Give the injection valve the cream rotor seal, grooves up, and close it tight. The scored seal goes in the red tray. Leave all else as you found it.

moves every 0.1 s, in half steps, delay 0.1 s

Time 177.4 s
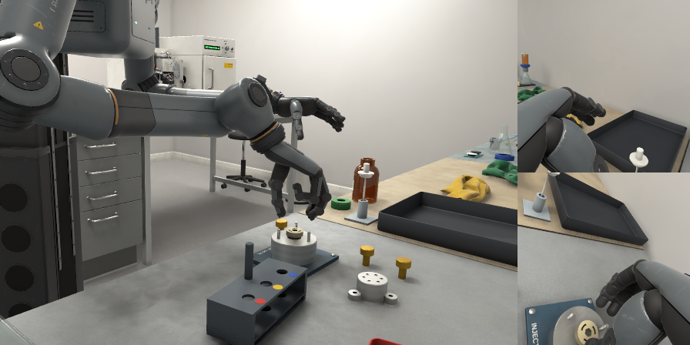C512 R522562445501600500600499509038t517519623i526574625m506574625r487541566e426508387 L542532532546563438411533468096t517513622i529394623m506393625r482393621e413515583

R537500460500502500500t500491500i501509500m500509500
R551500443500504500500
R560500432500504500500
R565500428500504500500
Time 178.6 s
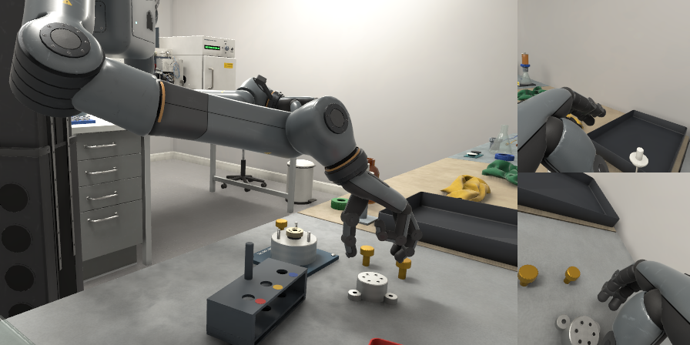C512 R551568413500600500600500503057t517510623i527583625m506583625r487541566e442502383 L542532532546563438411533468096t517513622i529394623m506393625r482393621e413515583

hold
hold
hold
R497522500500496500500e502500499
R496542501500494500500e504504505
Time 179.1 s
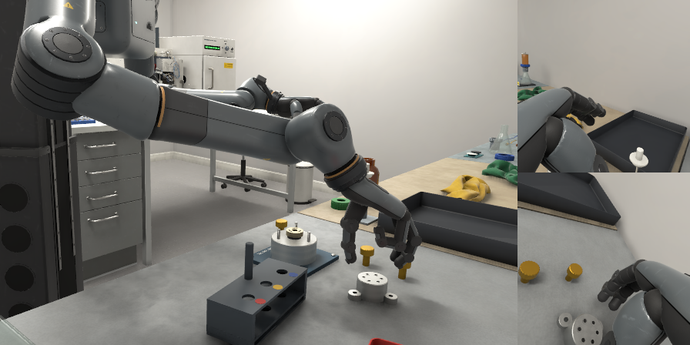C512 R551569413501600500600499503057t517510623i527583625m506583625r487541566e442504384 L542532532546563438411533468096t517513622i529394623m506393625r482393621e413515583

R497544500
R500534500
R500518500
hold
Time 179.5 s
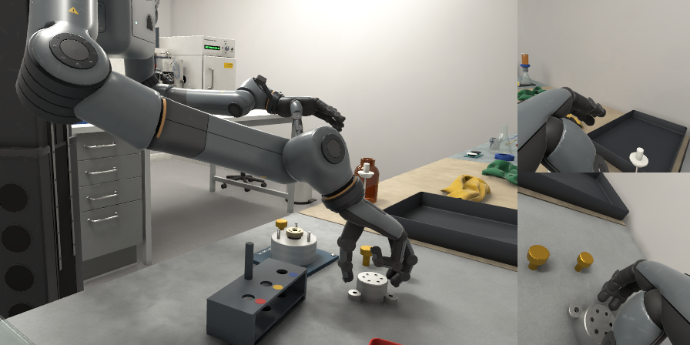C512 R550578413500600500600500506057t517510623i527583625m506583625r487541566e443505386 L542532532546563438411533468096t517513622i529394623m506393625r482393621e413515583

R500500500
hold
R500500500t500504500i500497500m500497499
Rt500506500i499491500m500495500
Rt500506500i500495500m500495500
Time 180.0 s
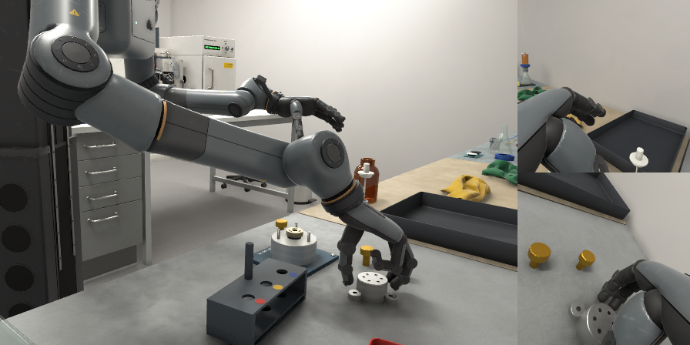C512 R550579413501600500600499506054t517511623i527582625m506582624r487541566e443505386 L542532532546563438411533468096t517513622i529394623m506393625r482393621e413515583

Rt500505500i500495500m500495500
Rt500504500i500499500m500495500
Rt500504500i500499500m500499500
Rt500499500
Rt502521496i499489498m500490497r500500499
Rt504541486i498478495m500478493r500500497
Rt507554474i498471491m500471488
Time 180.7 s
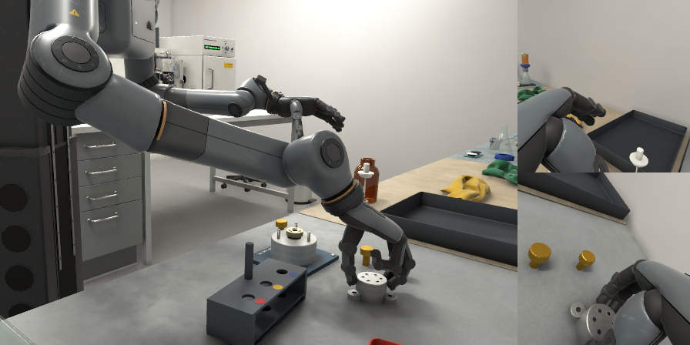C512 R550579413501600500600499506042t517518623i526576625m506577625r487541566e443505386 L542532532546563438411533468096t517513622i529394623m506393625r482393621e413515583

R500496500t506551476i498473492m500473489r500500497
R500478500t506548479m500474490r500500497
R500452500t506542484i498477494m500477492
R498424501t506535488i498481496m500481494r500500497
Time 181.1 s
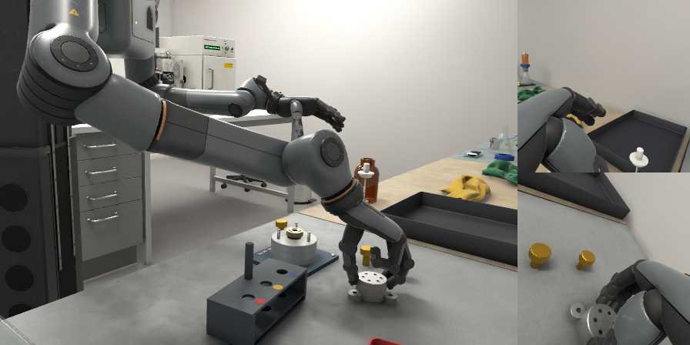C512 R550577413500600500600500506038t515520623i526574624m506576624r487541563e443505385 L542532532546563438411533468096t517513622i529394623m506393625r482393621e413515583

R492410509t506529492i499485497m500484496r500500497
R472424532t505521495i499489498m500488497
R448452556t503513498i499492499m500492498r500501497
R434478570500502500500t502509499i500495499m500494499
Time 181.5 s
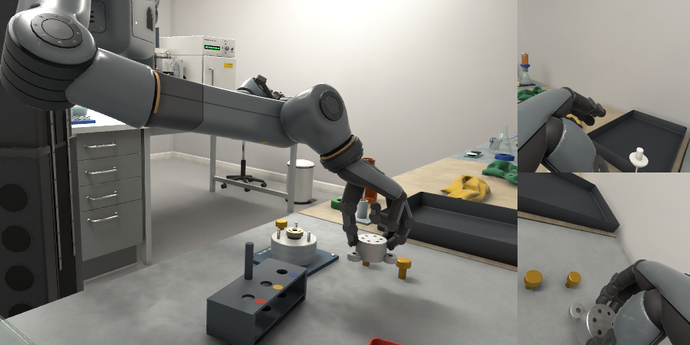C512 R547561416501600500600499506039t516519623i526574625m506576625r487541559e440500380 L542532532546563438411533468096t517513622i529394623m506393625r482393621e414515583

R431492576500504500500t501507499i500496499m500495499r500501498
R432498574501504502500t501506499i500497499m500496499r500501499e466522516
R437498571t501510499i500496500m500496499r500501500e469520516
R444498561500502500500t501516497i499493499m500492498r500500501e473520518
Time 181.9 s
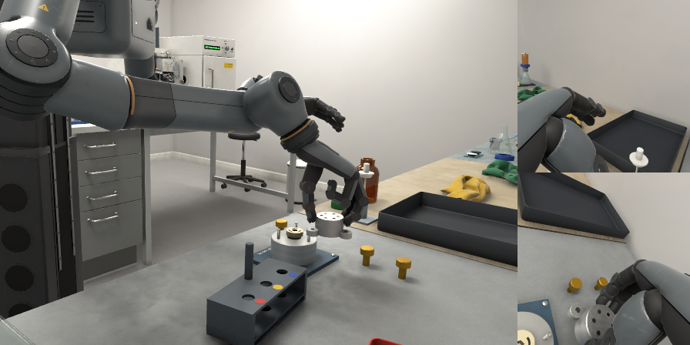C512 R533558432501600500600499503041t517517624i526575625m506576625r487542557e432504383 L542532532546563438411533468096t517513622i529394623m506393625r482393621e414515583

R452500552500502500500t502526494i499488498m500488497e477516520
R463504540t502531492i499485497m500485496e482514516
R475508527t502528493i499486497m500486496e489510512
R488506513t502526493r500501499e495506507
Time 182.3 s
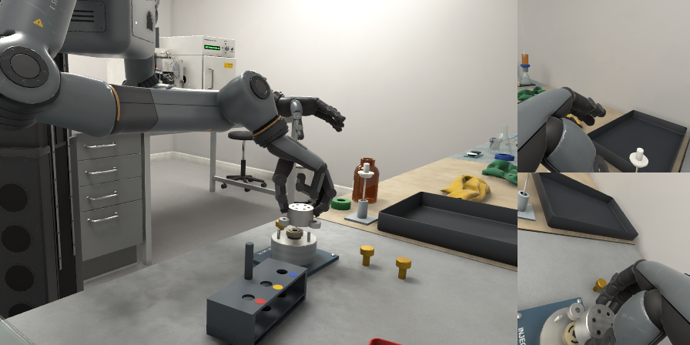C512 R522559443501600500600499502039t517519624i526574625m506575625r487542558e426508387 L542532532546563438411533468096t517513622i529394623m506393625r482393621e414515583

Rt502522495i499489498m500488497e498500501
Rt502518496i499491498m500490497
R498498501t502515498i499492499m500491498
R498498501500502500500t502512498i500494499m500493498
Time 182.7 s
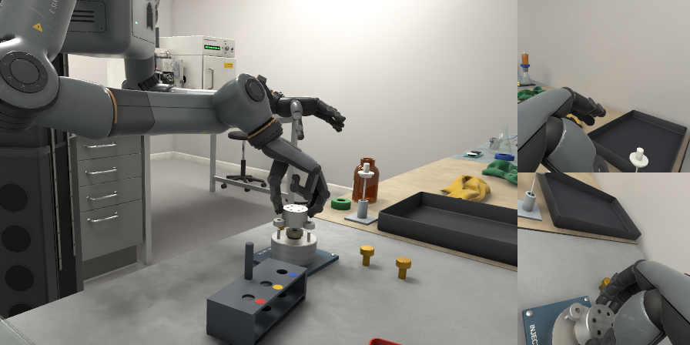C512 R521560445500600500600500502040t516519624i526574625m506576625r486543557e426509388 L542532532546563438411533468096t517513622i529394623m506393625r482393621e413515583

R500502503499504498500t502511498
R503506503499504498500t501511498m500494498
R501508502499504498500t501513498m500493498
R502508499t501519496i499491498m500491497
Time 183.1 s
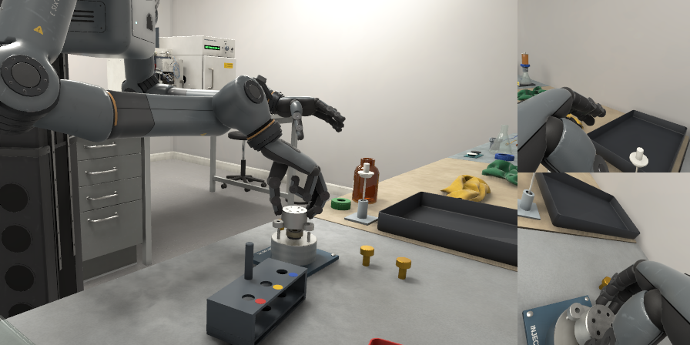C512 R521561445501600499600499500041t517517624i526574625m506575625r486543557e425510389 L542532532546563438411533468096t517513622i529394623m506393625r482393621e413515583

R499510498t502524495i499489498m500489497
R498512501m500488497
R498514501
R500514500t502522495m500489497
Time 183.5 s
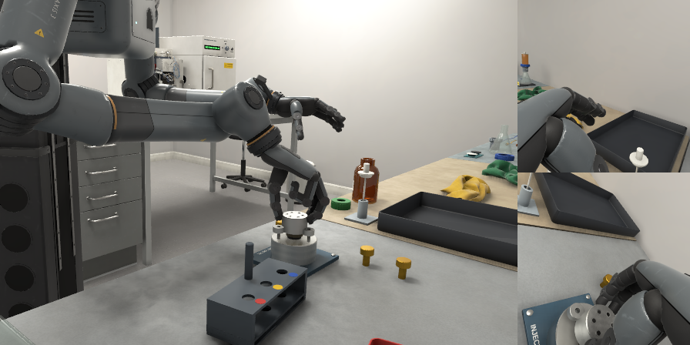C512 R521564445501600499600499499040t517518624i526574625m506575625r486543557e425511390 L542532532546563438411533468096t517513622i529394623m506393625r482393621e413515583

R500514500t502520496i499490498
R500510500t501519496i499491498m500490497
R498506501t501518497m500491498
Rt501517497i499492499
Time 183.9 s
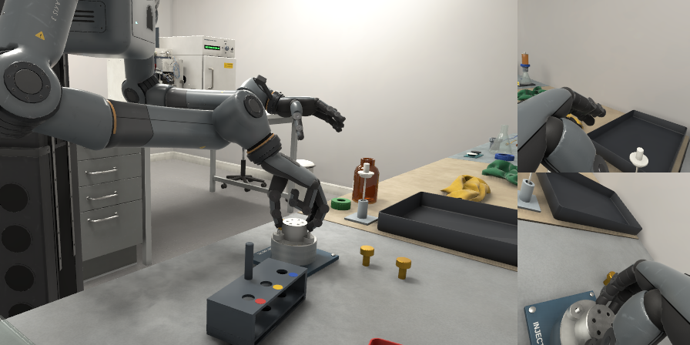C512 R521567445502600499600498499040t517518624i526574625m506575625r486543557e425511391 L542532532546563438411533468096t517513622i529394623m506393625r482393621e413515583

R499502498
R499502498
R499504498t501513498i500494499m500493498
R500504500500498500500t500504500i500498500m500498500
Rt500499500i500501500m500501500
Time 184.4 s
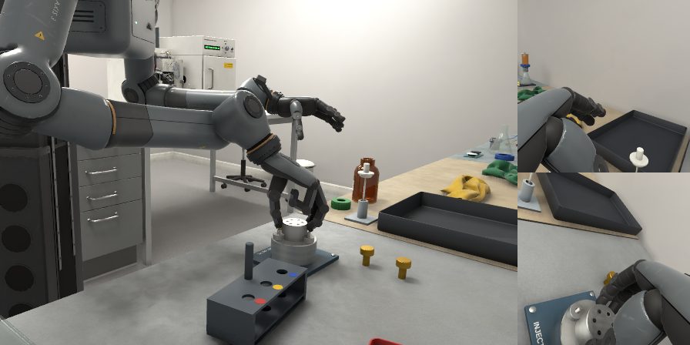C512 R521567445502600499600498499040t516518624i526574625m506576625r486543557e425511391 L542532532546563438411533468096t517513622i529394623m506393625r482393621e413515583

R499504498498498501500t500499500i500501500m500501500
R499504498498498501500t500498500i500502500m500502500
Rt500498500i500502500m500502500
R500496500t500496500i500504500m500504500r500499501
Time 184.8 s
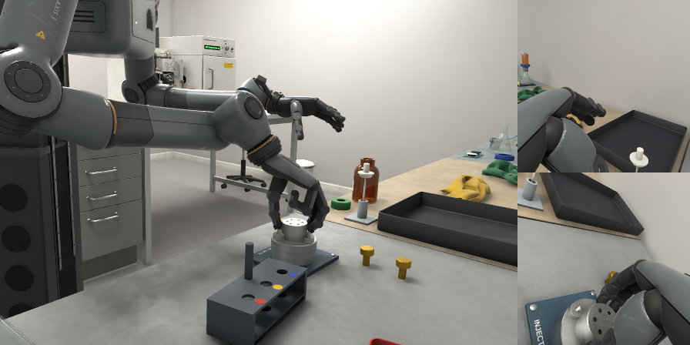C512 R521568445501600498600499501045t516516624i526577625m506578625r486543557e425511390 L542532532546563438411533468096t517513622i529394623m506393625r482393621e413515583

R500482500503502500500t501497500m500503500r500499505
R500466500503500500500t501498500r500497507
R503450500501484502500t501500500m500500499r500498507e515474468
R510442499501464502500r500499505e531454447
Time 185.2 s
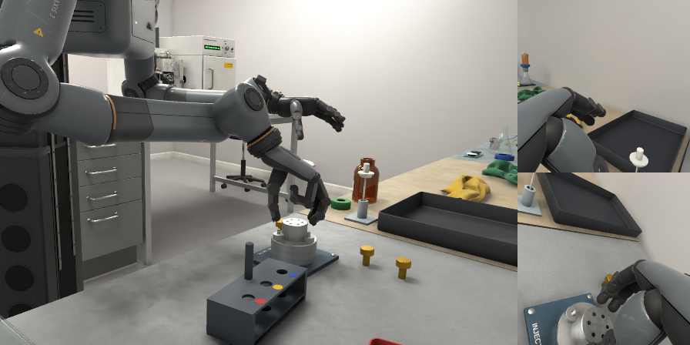C512 R521563445501600500600499502051t517513624i527580625m506581625r487541562e425511390 L542532532546563438411533468096t517513622i529394623m506393625r482393621e413515583

R534460497500436500500r500500503e562432434
R559486494500414500500r500500502e594414435
R569500491501412502500e607408453
R570504490501418502500e608416475
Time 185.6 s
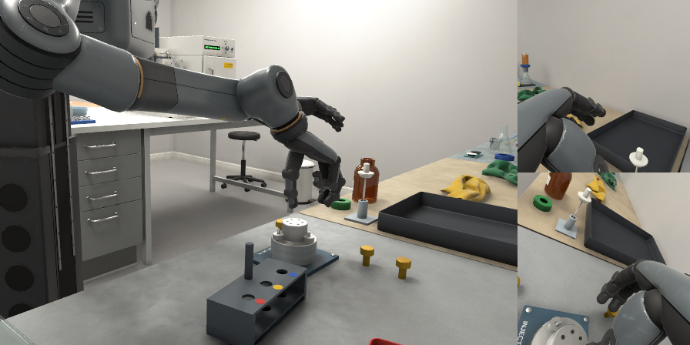C512 R530556445501600499586500551050t517513624i527580625m506580624r487540566e438497377 L542532532546563438411533468096t517513622i529394623m506393625r482393621e414515583

R566504491500424500500e604434498
R563502490500426500500e595458518
R562502492502428499500
R563508496503428500500
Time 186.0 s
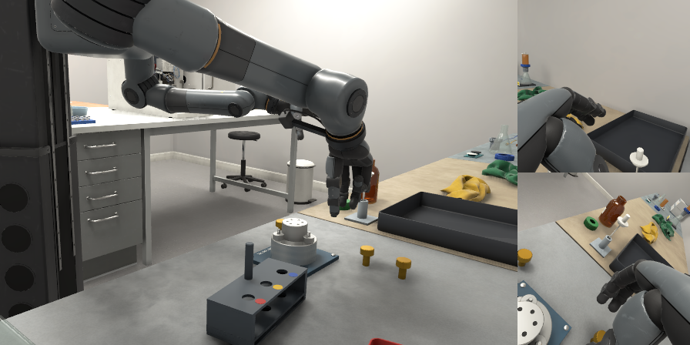C512 R544557443501600499544501590050t517513624i527580625m506580624r487540566e460483376 L542532532546563438411533468096t517513622i529394623m506393625r482393621e413515583

R558514497501430502500
R543526500502448499500
R521540500502472499500
R504542499500488500500
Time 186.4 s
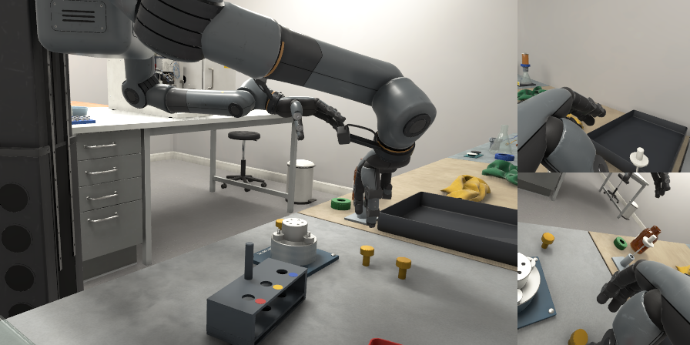C512 R555562442501600501502499600050t517513624i527580625m506580624r487540566e477486389 L542532532546563438411533468096t517513622i529394623m506393625r482393621e413515583

R500534497
R500522497
hold
hold
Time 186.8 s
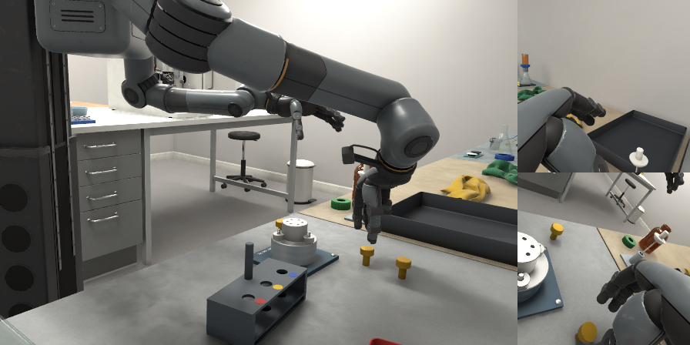C512 R555568442501600501499499600050t517513624i527580625m506580624r487540566e479489395 L542532532546563438411533468096t517513622i529394623m506393625r482393621e413515583

hold
R500518500499500498500t500502500i500498500m500498500
R501538502t500505500i500495500m500495501
R501542502m500495501
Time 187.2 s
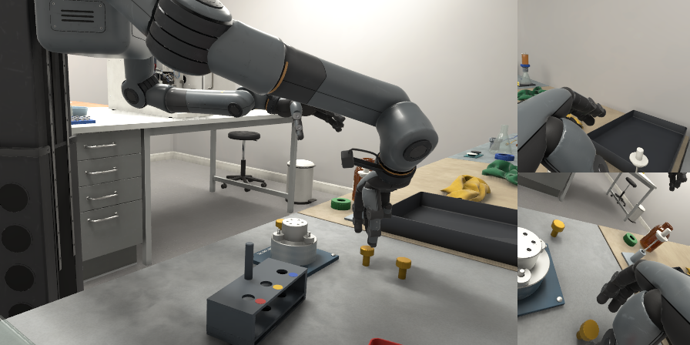C512 R555571442501600501499499600049t517514624i526579625m506580624r487540566e479489395 L542532532546563438411533468096t517513622i529394623m506393625r482393621e414515583

R500532500t500505500i499494500m500495500
R500518500t500504500i500495500m500495500
Rt500501500i500499500m500499500
Rt501513497i499493498m500492498r500500499
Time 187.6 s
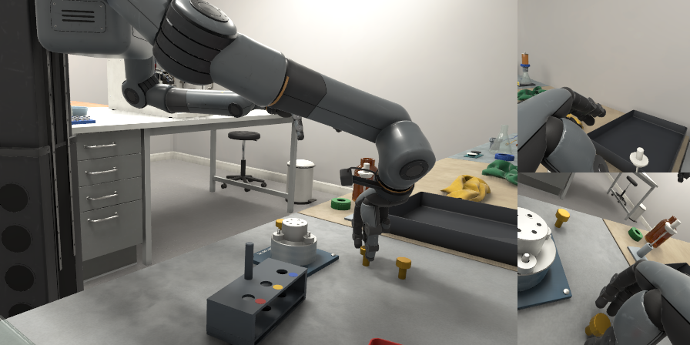C512 R555577442501600501499499600037t517519624i526573625m506573625r487540566e480492400 L542532532546563438411533468096t517513622i529394623m506393625r482393621e414515583

Rt500502500i500499500m500499500r500500501
Rt500509498i499494499m500494498r500500499
Rt499497501i500500501m500499501r500500501
Rt499502500i500496500m500496500
Ri500496500m500497501
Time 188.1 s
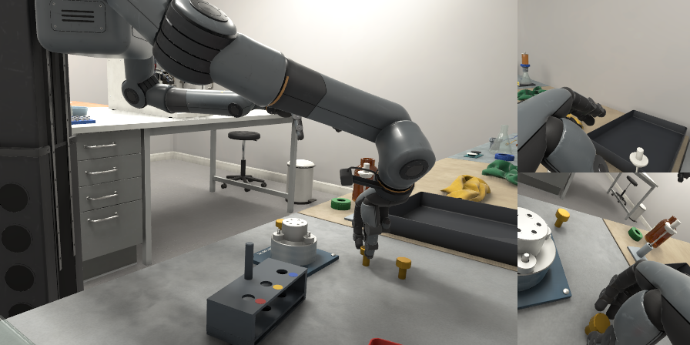C512 R555577442501600501499499600025t517526623i525568625m506568624r487540566e480492400 L542532532546563438411533468096t517513622i529394623m506393625r482393621e413515583

Rt500503500m500496500
Rt500503500
Rt502518495i499491497m500491496r500500498
Rt504535485i499482494m500483492r500500497
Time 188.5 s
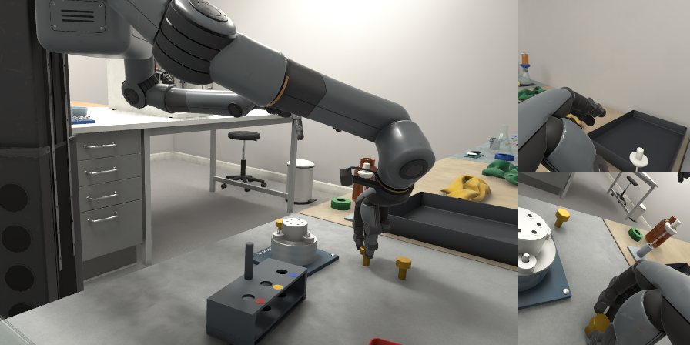C512 R555577442501600501499499600020t517528623i525564624m506565625r487540567e480492400 L542532532546563438411533468096t517513622i529394623m506393625r482393621e413515583

R500496500498498501500t506542478i498478491m500479489
R500476500500484500500t505537481i498480492m500481490r500500497
R500450500500468500500t505534484m500481491r500500497
R500422500500450500500t503529488i499484494m500484493r500500497
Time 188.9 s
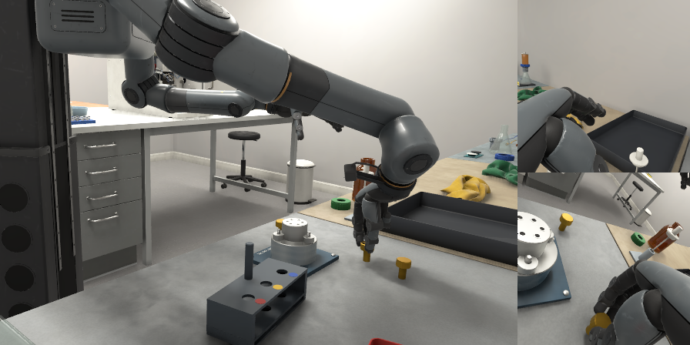C512 R555573442501600500491500600015t517532622i525563624m506564624r487540563e481491400 L542532532546563438411533468096t517513622i529394623m506393625r482393621e413515583

R498406501500434500500t502523492i499487496m500487495r500500497e543452513
R489408499498418501500t502516495i499491497m500491497r500500497
R476426497498406501500t501510497i500494498m500493498
R458456497500398503500t501507498i500496499m500495498r500501497
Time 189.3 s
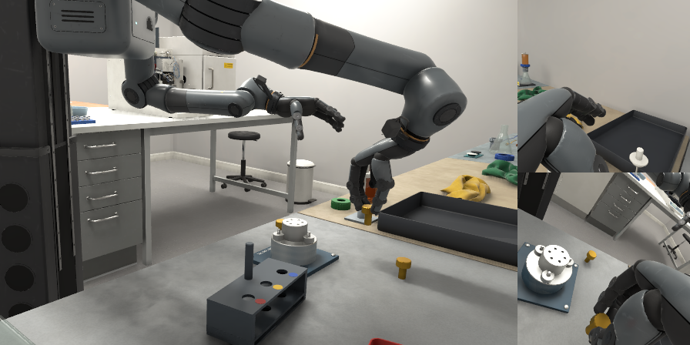C512 R553555442502600500441501581016t517531623i525563624m506564624r487540560e488482402 L542532532546563438411533468096t517513622i529394623m506393625r482393621e414515583

R444482496500394503500t500505499i500497499m500497499
R438496493498394501500m500496499e504490499
R438498493498392501500t501510498i500494499m500494498r500501499e504474486
R439496494498394501500t501514496i499493498m500493497r500502499e510454481
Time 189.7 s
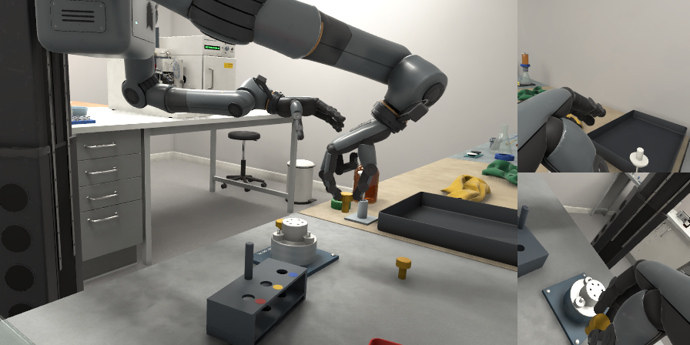C512 R542551441501600501401501515018t517529623i525563624m506564624r487541557e491479404 L542532532546563438411533468096t517513622i529394623m506393625r482393621e413515583

R441498496498400501500e507450478
R448506495498412501500e504460483
R459514496498424501500t501511497i500494499m500494498e502478490
R479524497498442501500
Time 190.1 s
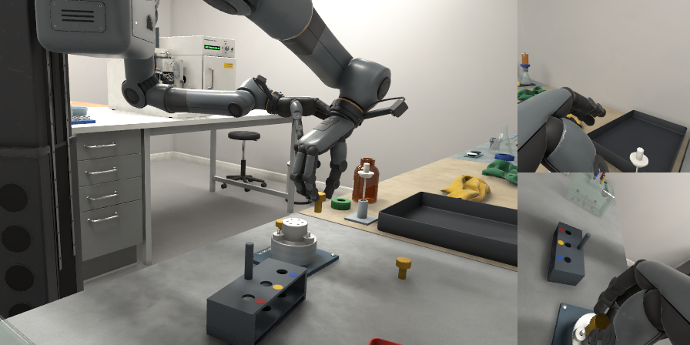C512 R530552440501600501416501446017t517530623i525563624m506563624r486543556e492470399 L542532532546563438411533468096t517513622i529394623m506393625r482393621e413515583

R493532501498460501500
R498524501500480503500t500509498i500495499m500495499
Rt500506499i500496499m500496499
Rt500504499i500497499m500497499r500500501
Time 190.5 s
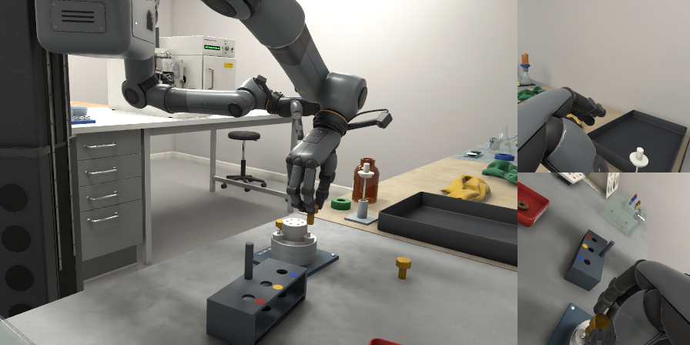C512 R528557440500600501432500427017t517529623i525563625m506564625r486543556e493471400 L542532532546563438411533468096t517513622i529394623m506393625r482393621e414515583

Rt500504499i500498499m500498499r500499502
Rt500503499i500499499r500499503
R500502500t500502500i500499500r500498503
R499506498m500499500r500499503
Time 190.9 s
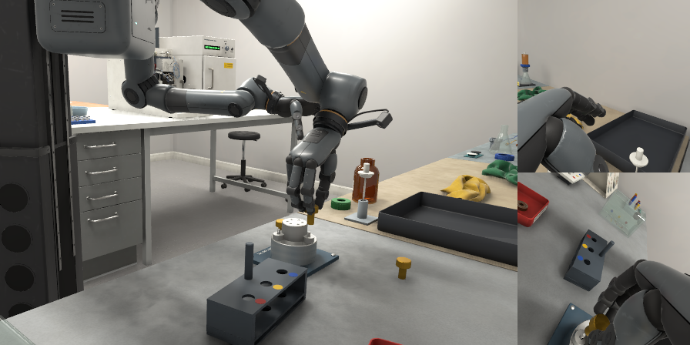C512 R528557440500600501432500427018t516528623i525563624m506564625r487542559e493471400 L542532532546563438411533468096t517513622i529394623m506393625r482393621e414515583

R499510498t500506499i500497500m500497499
R497512500i500497499r500501500
R498512501t501505499i500498499r500500499
R498510501t501504499m500498499
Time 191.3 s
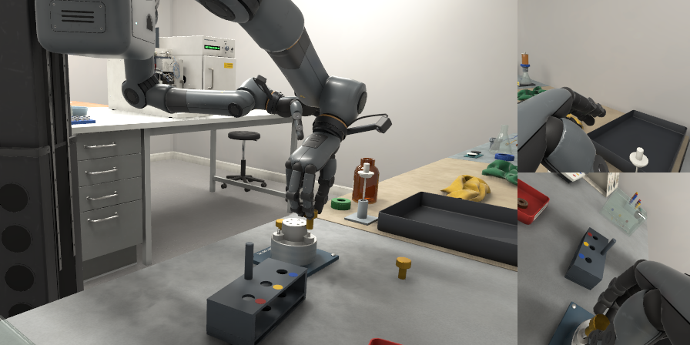C512 R528559440500600501432500427018t516528624i525563625m506564625r487542560e492472400 L542532532546563438411533468096t517513622i529394623m506393625r482393621e414515583

R498510501t501503499r500499501
R500512500i500499500m500499500
R500510500t500502500r500500502
R499508498t500505499i500498499m500498499r500500502
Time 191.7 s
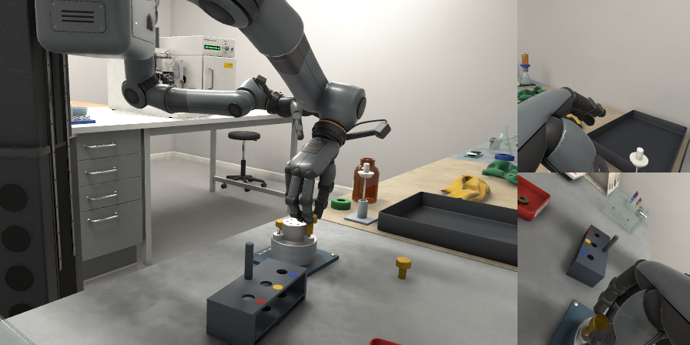C512 R528562440500600501432500427019t517528623i525563625m506564625r487541561e492473401 L542532532546563438411533468096t517513622i529394623m506393625r482393621e414515583

R499504498r500500501
Rt500504499i500499500r500500499
Rt501505499i500499500r500500499
Rt501509498i500497500m500496499r500501498
R500502500500504500500t501513497i500495499m500495499r500501498
R500502500500532497500t502520494i499491497m500491497r500501498
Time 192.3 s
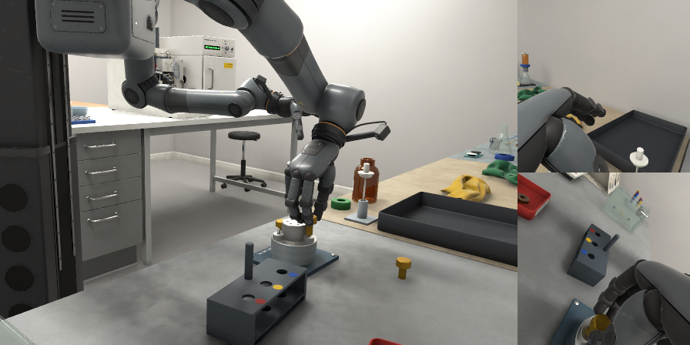C512 R528562440500600501432500427018t517528623i525563624m506563624r487541561e492474401 L542532532546563438411533468096t517513622i529394623m506393625r482393621e413515583

R498500501500566497500t502522493i499490497m500490496r500501498
R497500500502590499500t502520494r500501498
R497500500503604500500t502517495i499492498m500491497r500501498e485508479
R497500500501608502500t502515496i499493498m500493498r500500498
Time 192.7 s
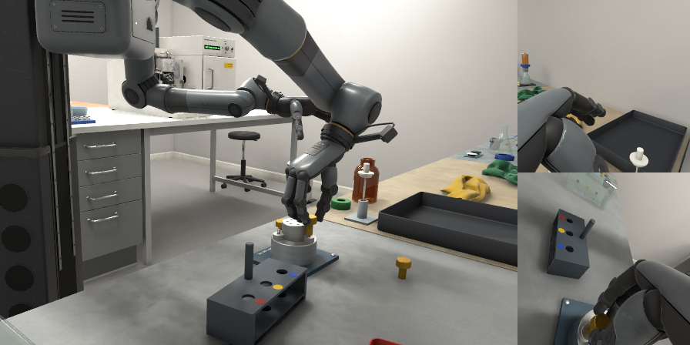C512 R528562440501600500407501462016t516530623i525562624m506563624r487543558e491476400 L542532532546563438411533468096t517513622i529394623m506393625r482393621e414515583

R497500500500610500500t502512496i500495498m500494498
R497502500502610499500t501509498i500496499m500495499e460498445
R497502500502610499500t501507498i500497499m500496499
R497500500502610499500t501508498
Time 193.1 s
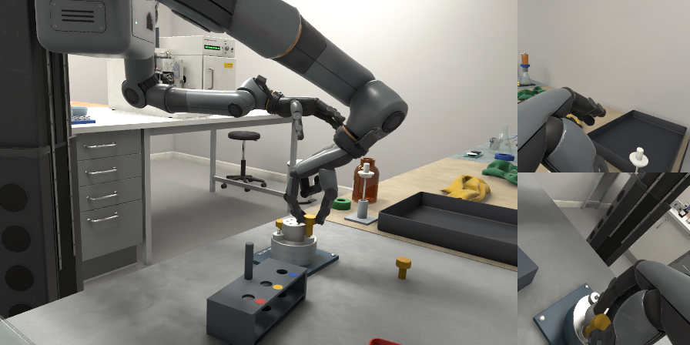C512 R527562440501600500410501543017t517529623i525562624m506563625r486543557e484476391 L542532532546563438411533468096t517513622i529394623m506393625r482393621e414515583

R500502500502608499500t501509498i500496499
R500502500502608499500e435474440
R499502498502606499500t501510498m500495498
R499502498502590499500
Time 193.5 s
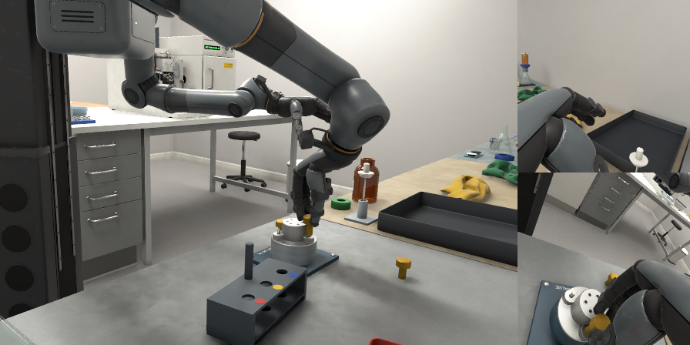C512 R527562440501600500471501596017t517529623i525562625m506563625r486543556e471473377 L542532532546563438411533468096t517513622i529394623m506393625r482393621e414515583

R499502498500574500500
R499502498499566498500t501507498m500496498
R500502500500562497500t501506499i500496499m500496499r500500501
R498502501502560499500t500504499i500497499e451530487
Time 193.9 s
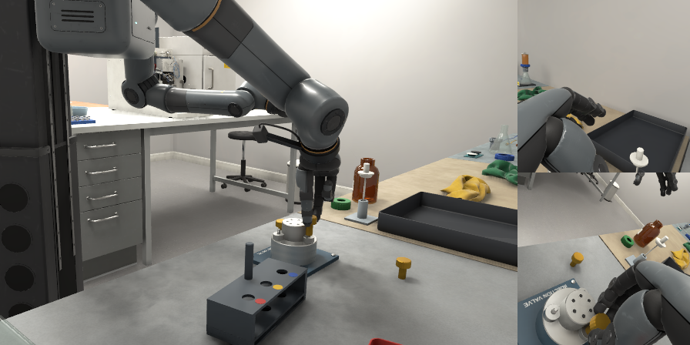C512 R527562440501600499532500595017t517530623i525563625m506564625r486543556e462467371 L542532533546563438411533468096t517513622i529394623m506393625r482393621e413515583

R498502501502560499500t500506499i500496499r500499502e430568492
R498502501499562498500i500497499
R498502504499576498500
R500502503499592498500t501504499i500498500m500497499r500500501
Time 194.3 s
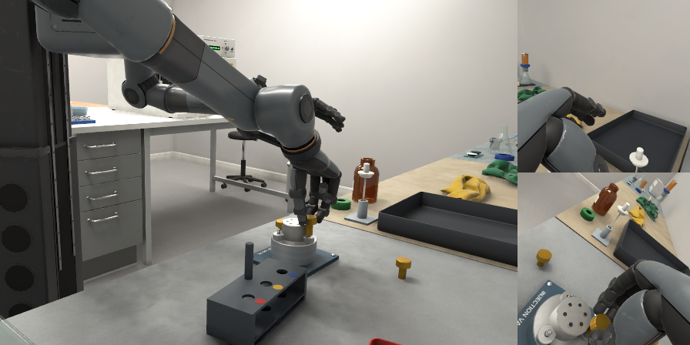C512 R527562440500600501571500571018t516529624i525563625m506564625r487542558e449478369 L542532532546563438411533468096t517513622i529394623m506393625r482393621e414515583

R500502500499604498500r500500502
R500502500497608497500t502503499i500499500
R500502500497612497500m500497499r500499503
R500500500497612500500e498592608
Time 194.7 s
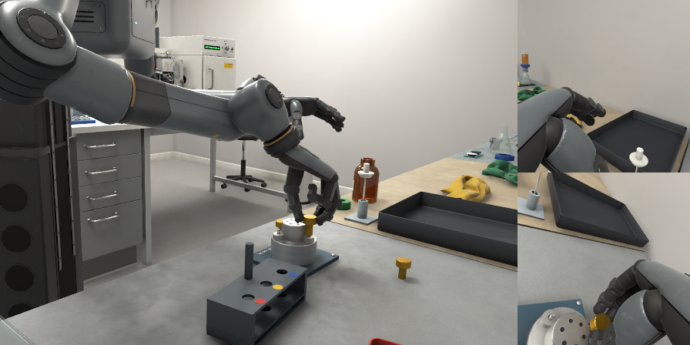C512 R527562440500600501600499504018t516529624i525563625m506564625r487542560e434502381 L542532532546563438411533468096t517513622i529394623m506393625r482393621e414515583

R500500500497610500500t500504499i500497499m500496498r500499502
R501500502497610500500t500508498i500495498m500494498r500500499
R501500502498612501500t501512497i500493498m500493497r500501498e544548621
R500498500498608501500t502516496i499492498m500492497r500500497
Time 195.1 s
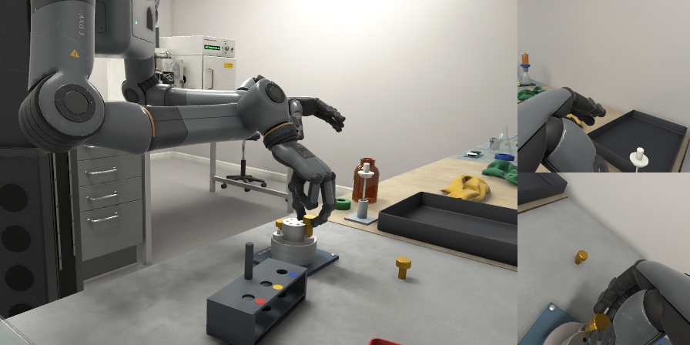C512 R528563439501600501569500428018t517528623i525563625m506563625r487541562e436519405 L542532532546563438411533468096t517513622i529394623m506393625r482393621e413515583

R498498501496572501500t502519494i499490497m500491496r500500497
R498498504496528501500i499491497r500501497
Rt502516495i499492497m500492497r500501498
R498498501500500500500t502513496m500492497
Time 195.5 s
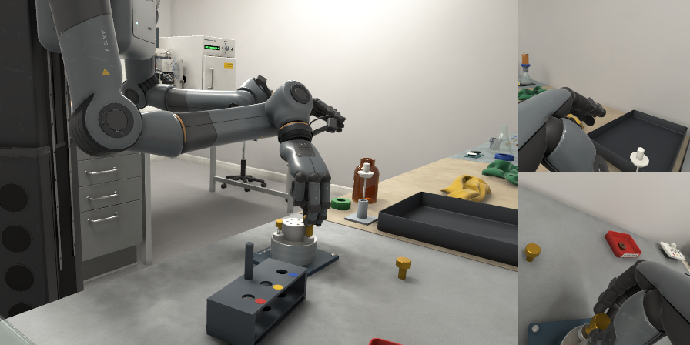C512 R528563440501600500523500403016t516530623i525563625m506563625r487541558e443523421 L542532533546563438411533468096t517513622i529394623m506393625r482393621e413515583

Rt501511497i500493498m500494498r500501499
Rt500505499i500497499m500497499
R498498501500494500500t499500500i500501500m500501500r500500501
R498500501500462500500t500499500i500501500m500501500r500499501
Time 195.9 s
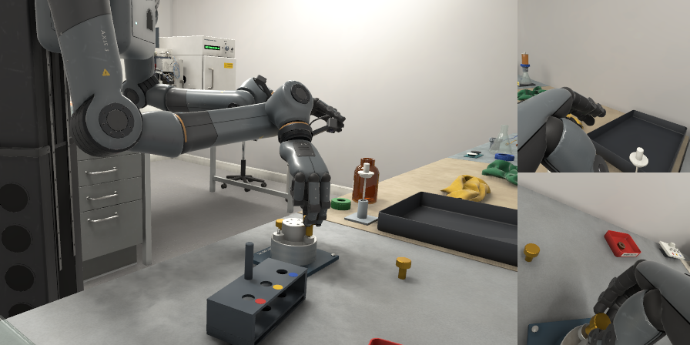C512 R528563440501600500522500403017t517530623i525563625m506564625r486543557e443523421 L542532532546563438411533468096t517513622i529394623m506393625r482393621e414515583

R498500501500422500500t500498500i500501500m500502500e468482417
R497500500500400500500t500498500i500502500m500502500
R497500500500392500500t500497500i500503500m500503500
R497500500500390500500e472438382
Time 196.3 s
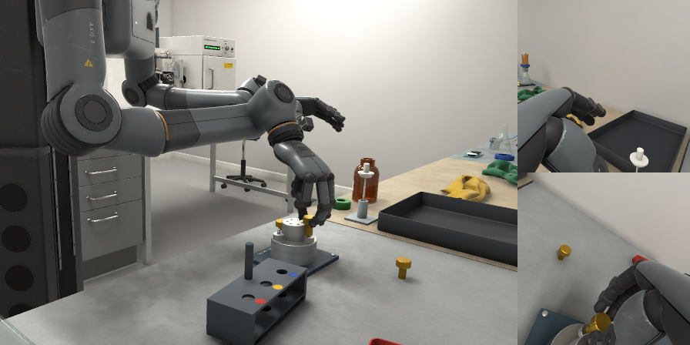C512 R528563440501600500566499425022t517527623i525565625m506566625r487542558e437520406 L542532532546563438411533468096t517513622i529394623m506393625r482393621e414515583

R497498500500390500500t500499500i500502500r500499502
R498498501500388500500m500501499r500499505
R500498500501388502500r500499505e525394404
R499500498501392502500t500499500r500500506
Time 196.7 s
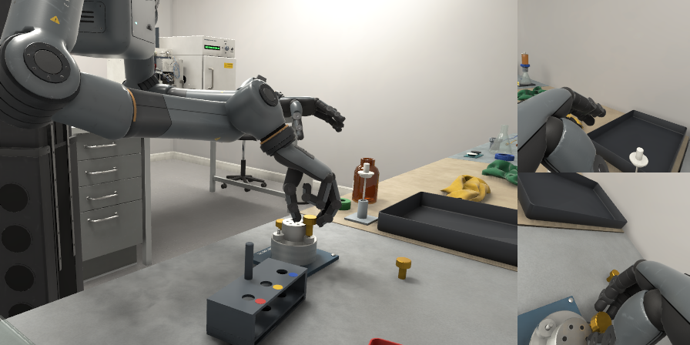C512 R527562440501600499600499499026t517526623i525568625m506569625r487541560e434504383 L542532532546563438411533468096t517513622i529394623m506393625r482393621e414515583

R500498497503398500500r500500504
R502498496503410500500r500500503
R503496495503426500500
R503498495500436500500
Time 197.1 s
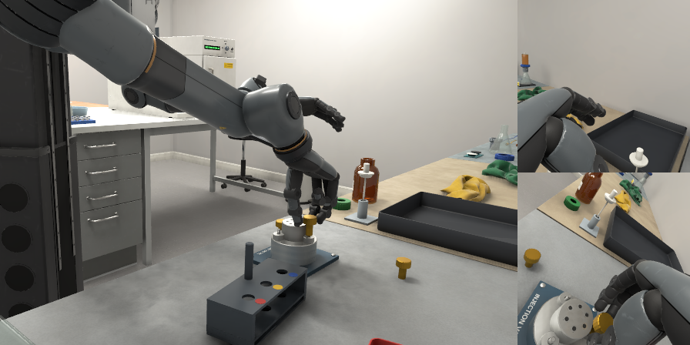C512 R526563440501600499573500569027t516525623i525568625m506569624r487541566e447480369 L542532532546563438411533468096t517513622i529394623m506393625r482393621e413515583

R503498495500438500500
R505498496500436500500
R504496499500434503500
R503496503500430503500
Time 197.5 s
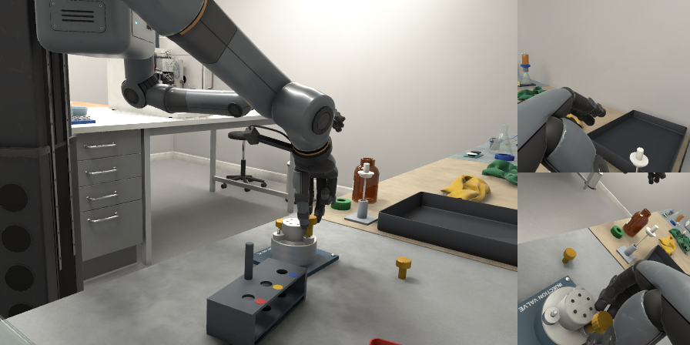C512 R527563439502600499533500594027t516525623i525568625m506569624r487541566e460468370 L542532532546563438411533468096t517513622i529394623m506393625r482393621e413515583

R503496503501416502500
R501498502501400502500
R501498502498392501500e568528557
R504498502498390501500
